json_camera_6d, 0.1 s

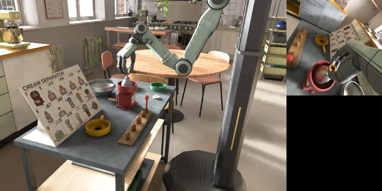R -95 -144 1325, -3 93 38, -70 25 -67, 22, tips 20 35 149, 31 75 150, 8 77 150, -14 51 68. Base. Camera 599, 3 -93 -38
{"arm": {"position": [-0.095, -0.144, 1.325], "rotation": [0.715, 0.283, -0.639, -0.698, 0.250, -0.671], "gripper": 0.022, "thumb": [0.020, 0.035, 0.149], "index": [0.031, 0.075, 0.150], "middle": [0.008, 0.077, 0.150], "ring": [-0.014, 0.051, 0.068]}, "base": [0.000, 0.000, 0.000]}

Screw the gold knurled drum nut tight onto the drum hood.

{"arm": {"position": [-0.096, -0.141, 1.326], "rotation": [0.715, 0.294, -0.635, -0.698, 0.254, -0.669], "gripper": 0.008, "thumb": [0.020, 0.045, 0.147], "index": [0.030, 0.072, 0.149], "middle": [0.007, 0.071, 0.148], "ring": [-0.014, 0.051, 0.067]}, "base": [0.000, 0.000, 0.000]}
